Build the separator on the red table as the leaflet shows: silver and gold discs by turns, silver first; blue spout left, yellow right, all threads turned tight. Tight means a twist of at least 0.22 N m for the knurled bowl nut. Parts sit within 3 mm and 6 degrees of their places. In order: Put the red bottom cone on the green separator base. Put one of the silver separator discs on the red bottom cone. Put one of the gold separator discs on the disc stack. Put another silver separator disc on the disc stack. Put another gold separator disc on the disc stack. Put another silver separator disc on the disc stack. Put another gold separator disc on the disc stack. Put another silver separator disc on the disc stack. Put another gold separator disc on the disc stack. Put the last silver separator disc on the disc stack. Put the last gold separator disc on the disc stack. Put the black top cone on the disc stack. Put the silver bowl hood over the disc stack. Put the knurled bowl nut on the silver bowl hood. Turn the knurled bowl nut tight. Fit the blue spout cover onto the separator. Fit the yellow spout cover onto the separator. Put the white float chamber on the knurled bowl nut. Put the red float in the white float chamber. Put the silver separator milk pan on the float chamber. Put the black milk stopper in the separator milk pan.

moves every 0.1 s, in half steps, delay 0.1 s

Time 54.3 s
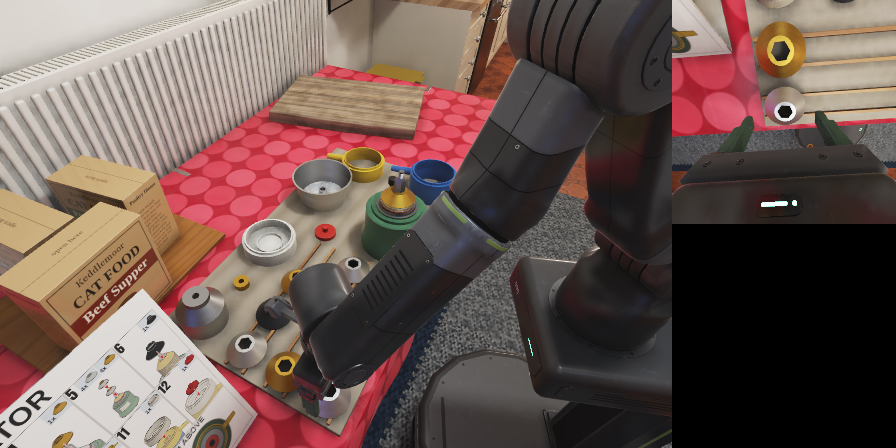C544 R496657316500600500547500589088e545520316

hold
hold
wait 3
R501500504
hold
R503500503
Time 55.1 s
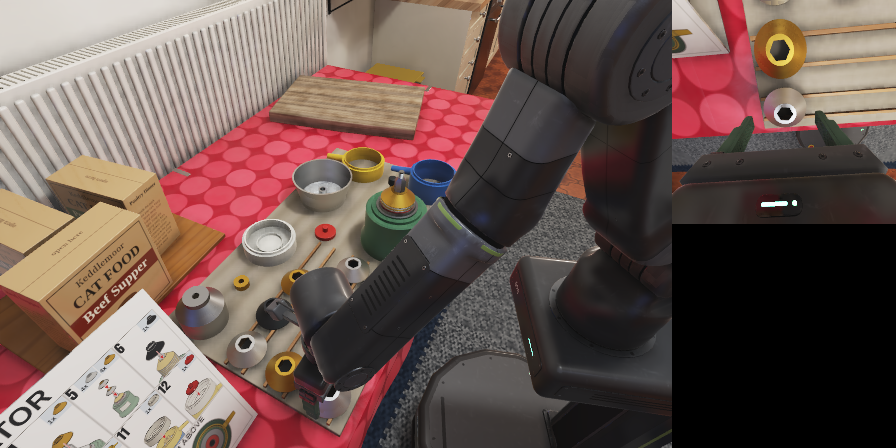C544 R496658316500600500547500588088e544521316

hold
hold
R503518500
R504534502
R504544502
R501542502
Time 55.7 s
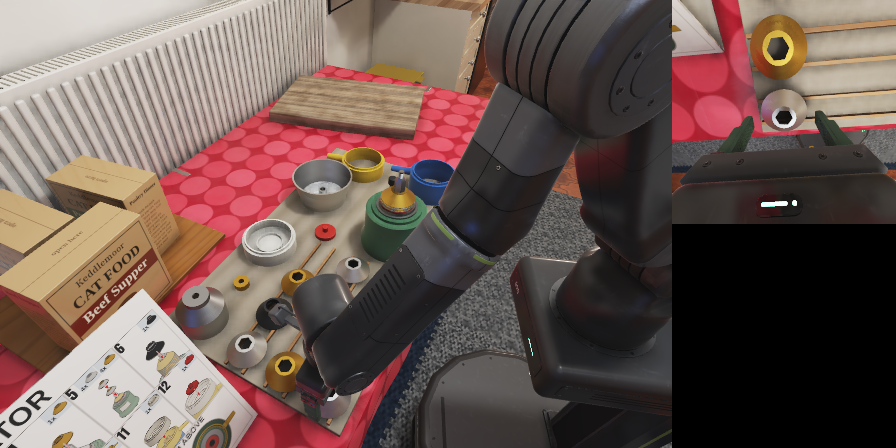C544 R497663317500600500547500588088e542523316

R501534502
R501522502
hold
hold
R503500500500500500479
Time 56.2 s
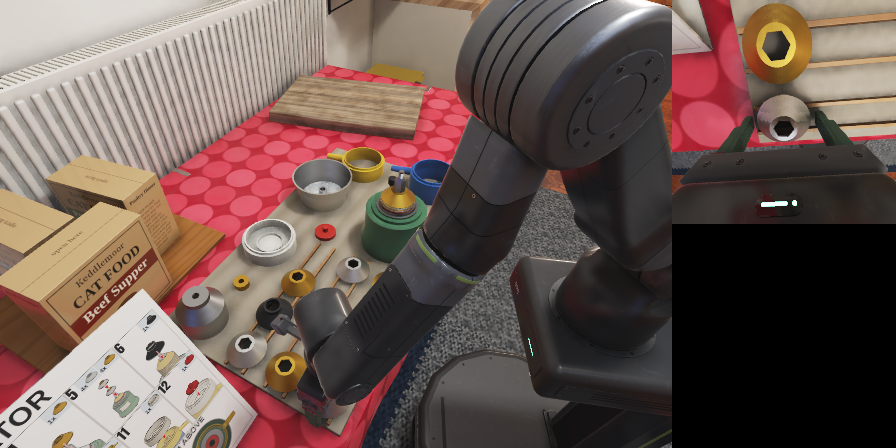C544 R497669317500600500547500588088e538528314

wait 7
R501502502500500500490
hold
hold
hold
hold
hold
hold
R501484502
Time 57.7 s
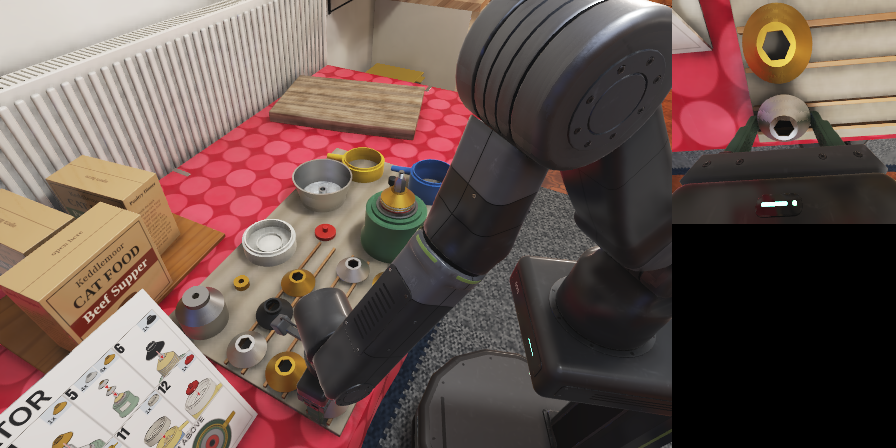C544 R497669317500600500547500588074e538528314

R504466505500502500500
R512444524500504500500
R519432546500506500500
R527430566500508500500
R534434578500510500500
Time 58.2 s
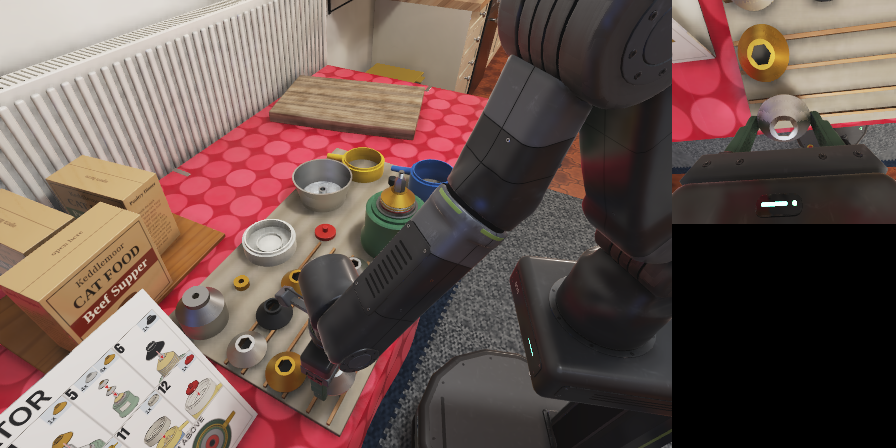C544 R499656323500600500550500587074e544520319

R535440585500510500500
R536444589500510500500
R536446589502512499500
R537448588502512499500
R539450590502512499500
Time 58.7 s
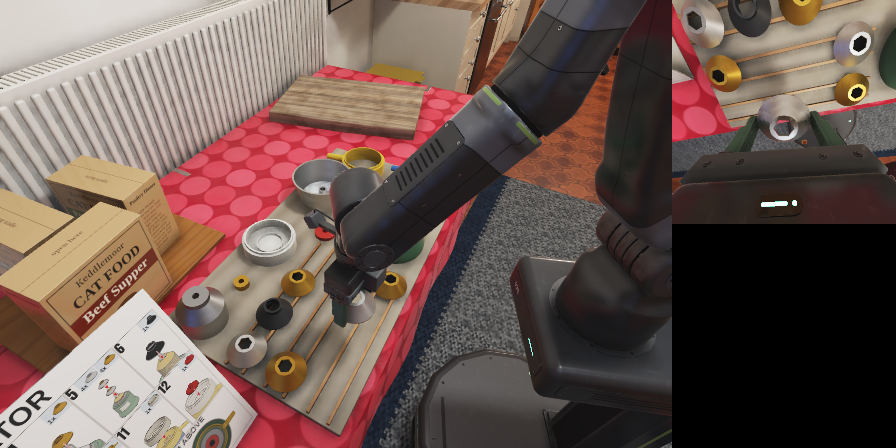C544 R509639347500600500558500581074e558507335

R538452592500512500500
R537454594500510500500
R537456594503510500500
R538458592503512500500
R540460594502512499500
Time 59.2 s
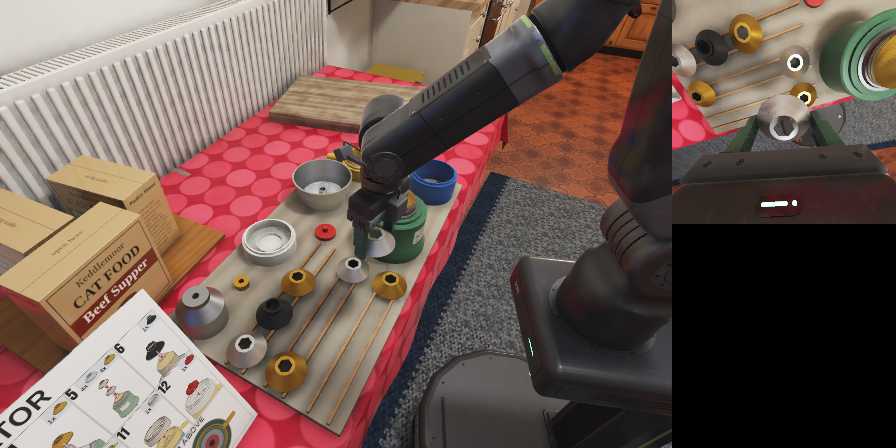C544 R518626372499600500567501575074e573499347

R538460595502512499500
R536462596502510499500
R538466598502510499500
R539472597502510499500
R535482588502508499500
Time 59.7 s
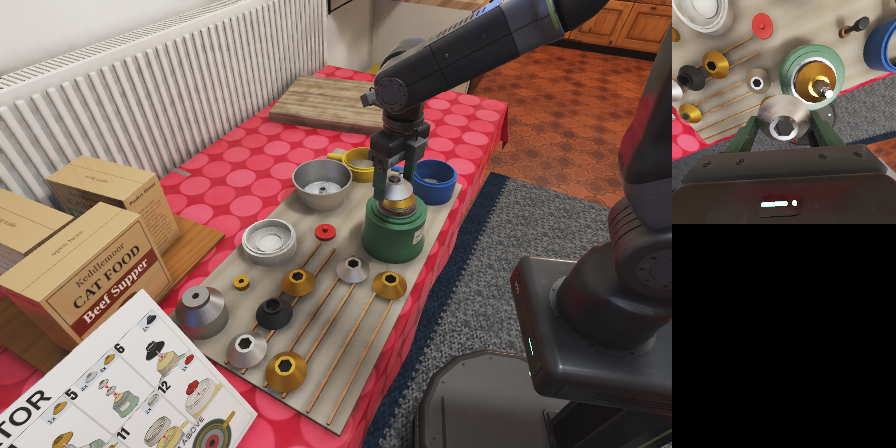C544 R529616398500600499574500567074e583496355

R529492574502506499500
R519504549
R510514522500502500500
R503512507501502502500
R501506502
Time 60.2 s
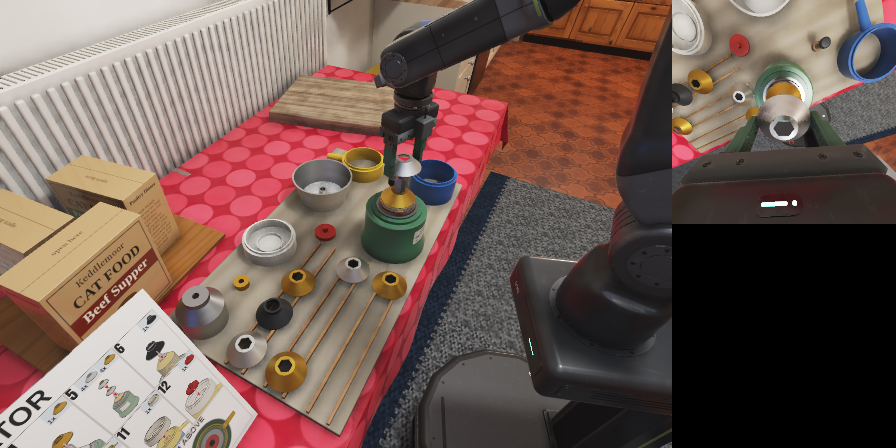C544 R534616412500600499577500564074e583497362

hold
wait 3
R500502497
R499502496
hold
hold
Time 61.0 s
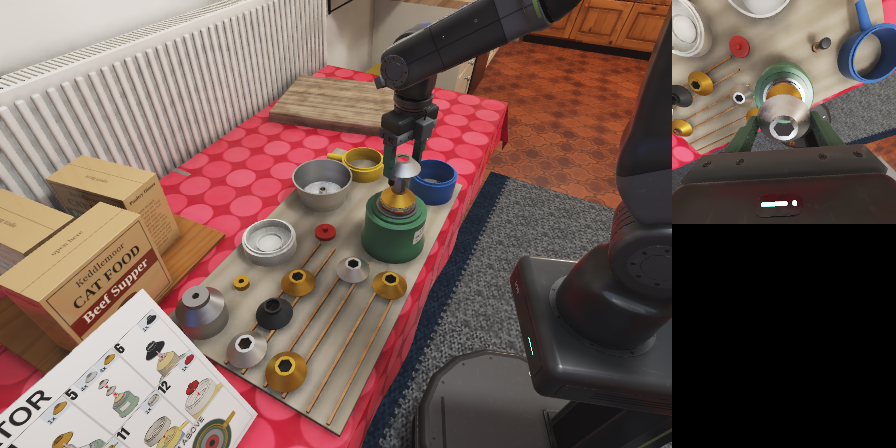C544 R534616412500600500577500564074e583497362

hold
R502518499
R502536499500498500500
R502552499
R502560499
R502558499
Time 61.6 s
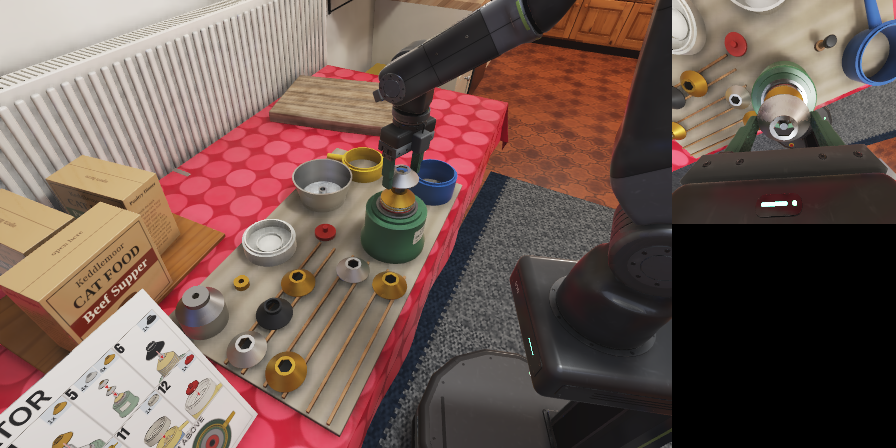C544 R534624412500600500576500564074e579499365

R502552499
R500538497
R500524497
R502510499
R502504499
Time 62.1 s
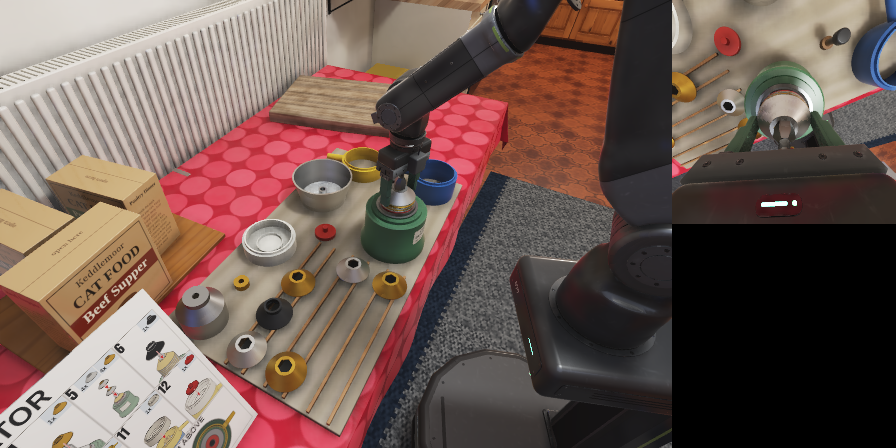C544 R534635411500600500576500564074e571503369

hold
hold
R502502499500500500514
hold
hold
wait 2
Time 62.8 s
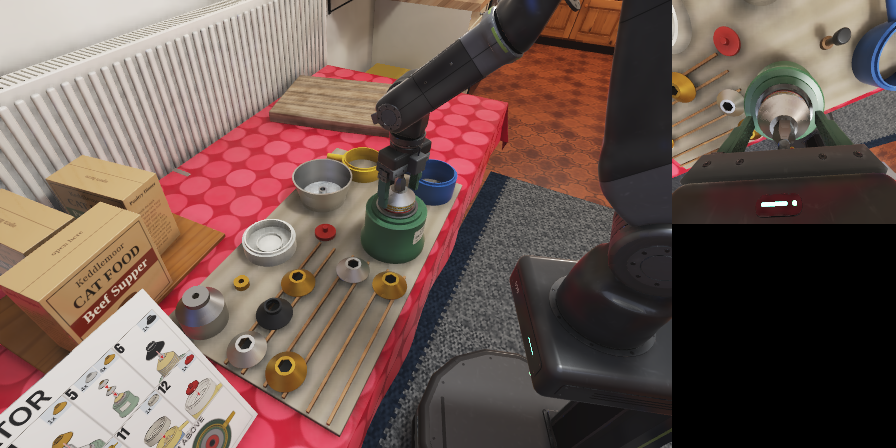C544 R534635412500600500576500564088e571504369

hold
R502492499
R502480499
R501464492500506500500
R498450478500514500500
R496460460500520500500
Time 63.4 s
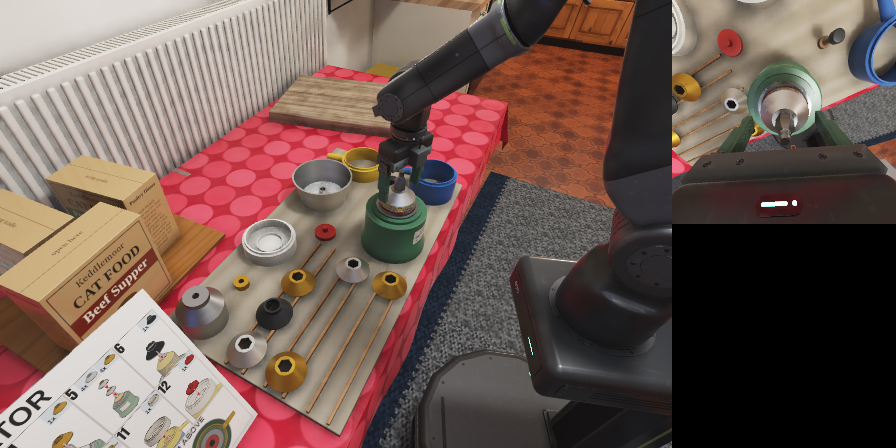C544 R534629411500600500579500562088e574502367

R492490439500524500500
R490522426500528500500
R489542422500532500500
R490556423500534500500
R490566431500534500500
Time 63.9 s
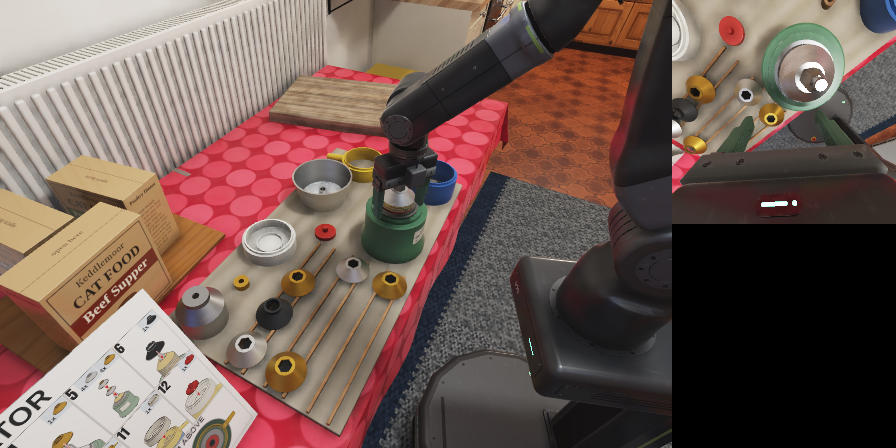C544 R531631393500600500592500540088e575499359

R491572438498534501500
R492576442498534501500
R495576453498530501500
R498570466500524500500
R499556480500518500500
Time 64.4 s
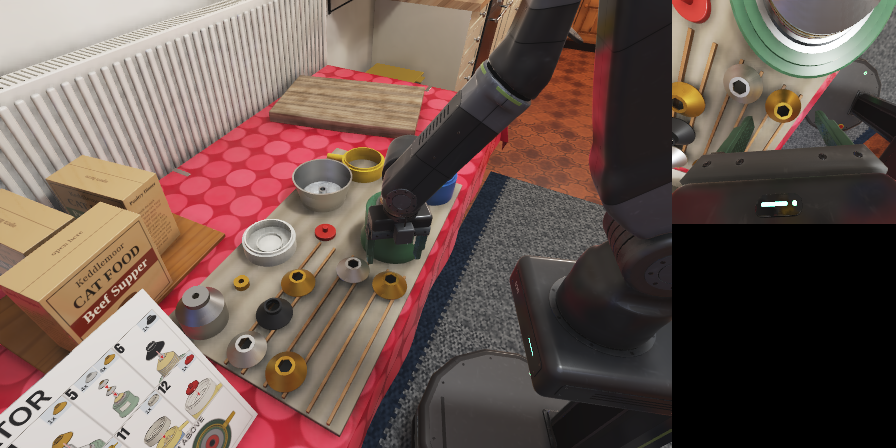C544 R529651378500600500599500510088e559507355

R500538490498510501500
R500520497
R502508499
hold
hold
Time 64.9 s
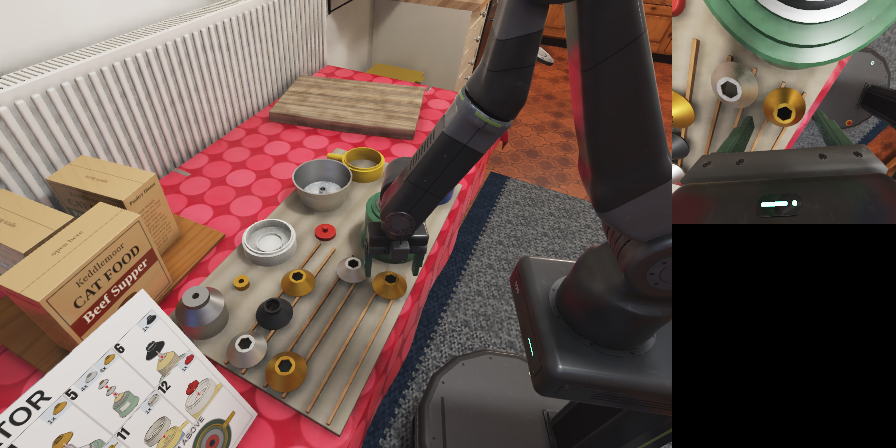C544 R529658376500600500600500504088e550513355

hold
R503518500
R502534499
R502544499
R502544499
R503534500
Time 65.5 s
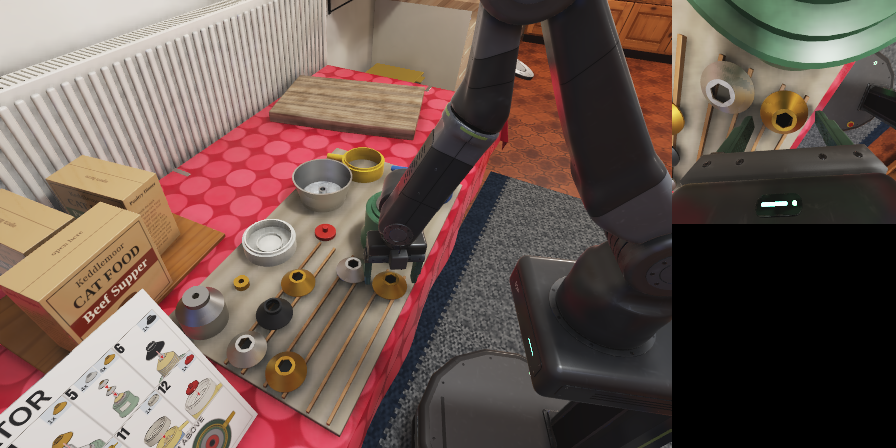C544 R529665376500600500600500504088e545517356

R502522499
R500510500
hold
hold
R502502499500502500478
hold
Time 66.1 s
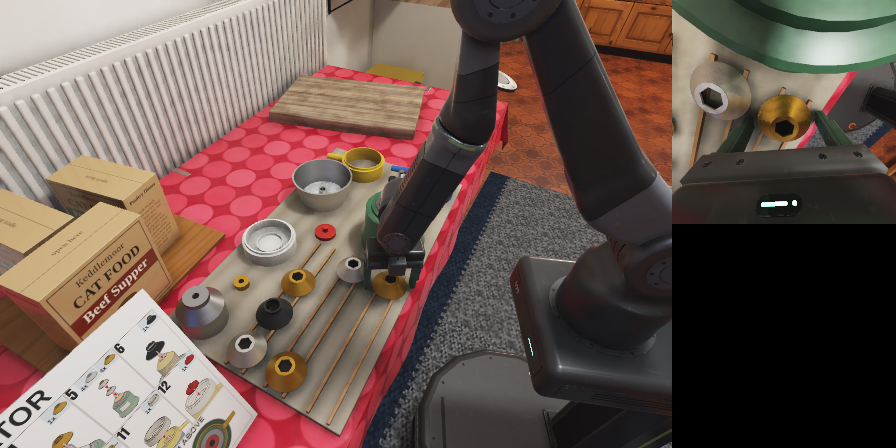C544 R529669376500600500600500504088e540521357

hold
hold
hold
hold
hold
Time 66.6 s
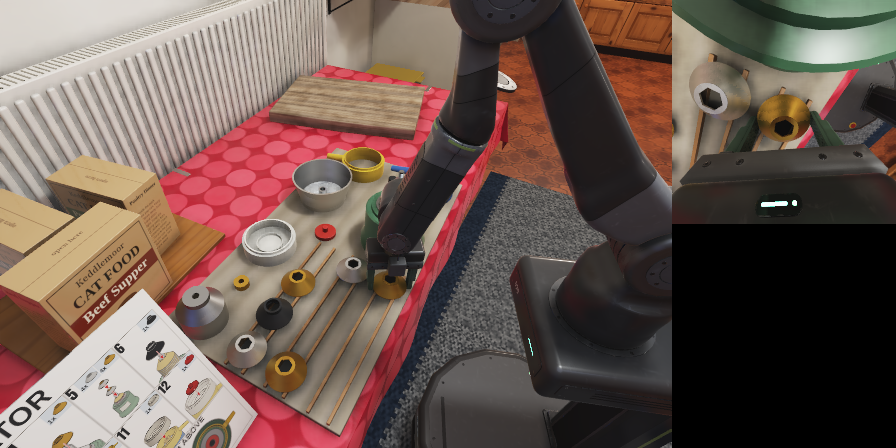C544 R529669376500600500600500503073e540522357

R503502500501500502492
hold
R502502499500500500500
hold
hold
R502486499
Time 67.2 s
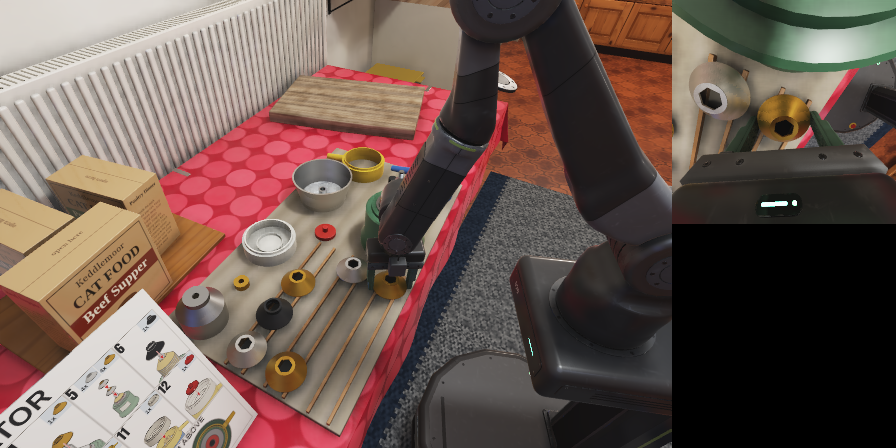C544 R529669376500600500600500503073e540522357

R501468502500498500500
R503440503500496500500
R503418507500494500500
R504406515500492500500
R506404523500490500500
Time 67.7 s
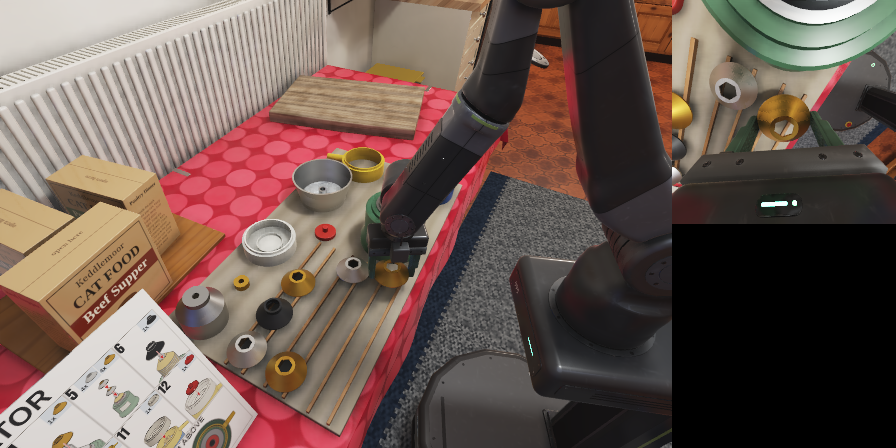C544 R529657377500600500600500506073e552512355

R507406531500490500500
R507408538502490499500
R506412546502488499500
R509416552500488500500
R510422561500490500500
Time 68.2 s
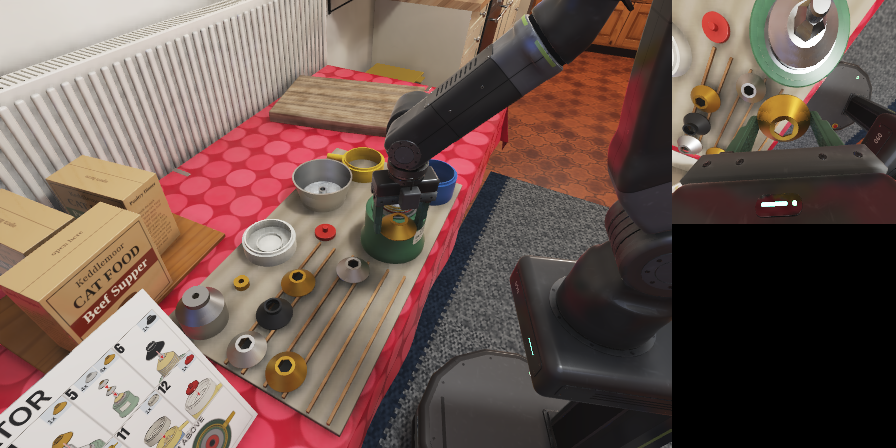C544 R530631386500600500599500516073e576499355

R510428567500490500500
R512440572502490499500
R513454574502492499500
R510482564502494499500
R509510549500494500500
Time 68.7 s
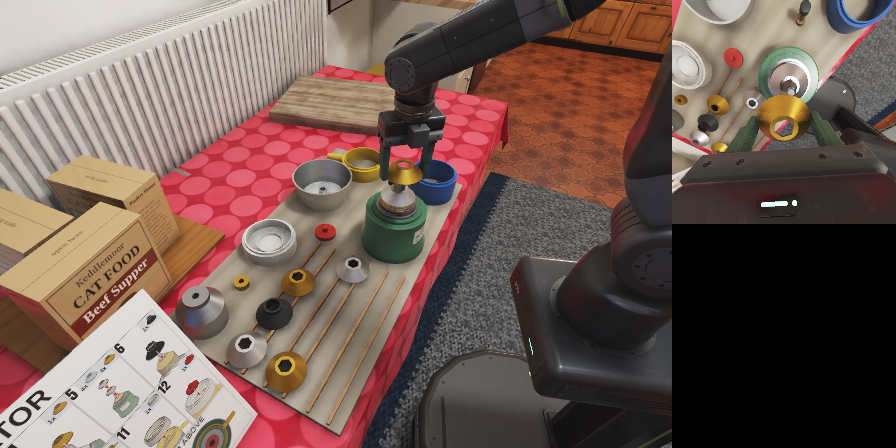C544 R533612405500600500597500525073e586495357

R504524527
R502524509
hold
hold
R502502499
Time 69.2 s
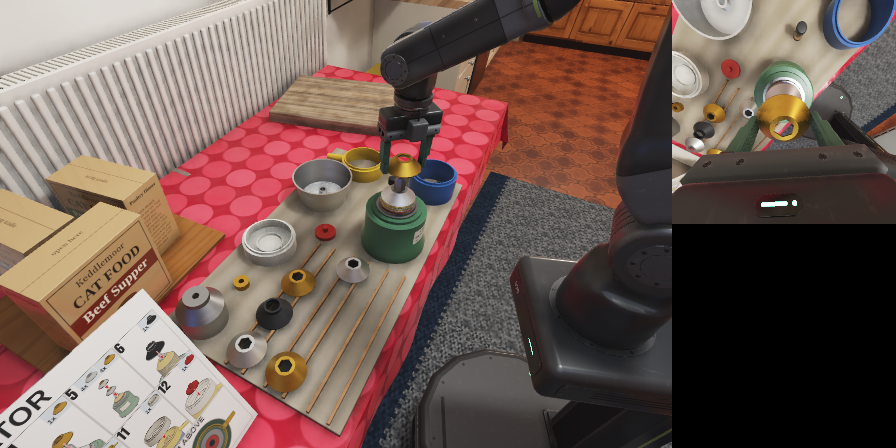C544 R534616412500600500596500528073e583497362

hold
hold
hold
R500516497500498500500
R500536497
R500552497
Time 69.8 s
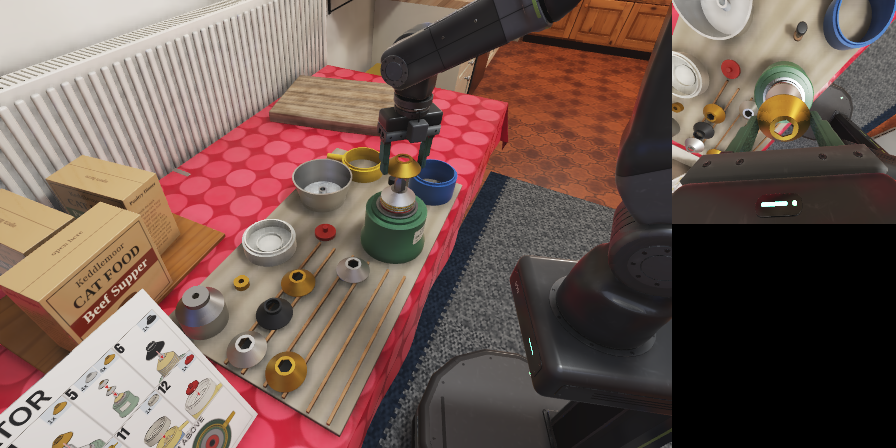C544 R534617412500600500596500528073e582497363

R502556499
R502556499
R502550499
R502536499
R502522499
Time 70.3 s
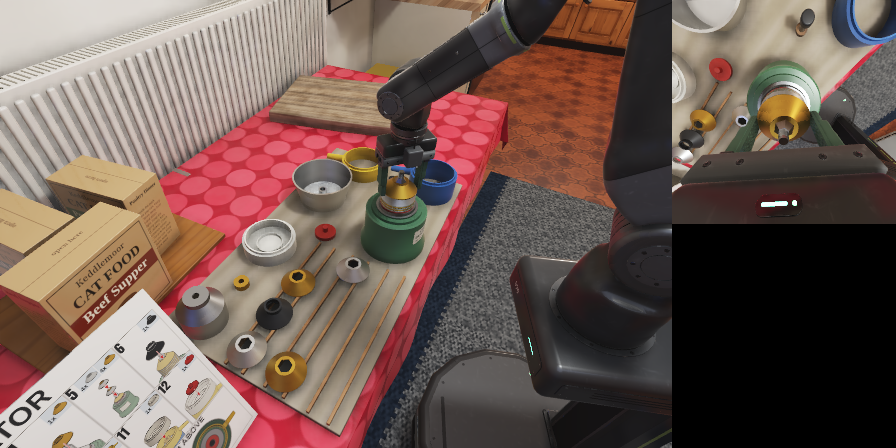C544 R534631412500600500596500529073e573502368

R502510499
hold
hold
R502502499502500499515
hold
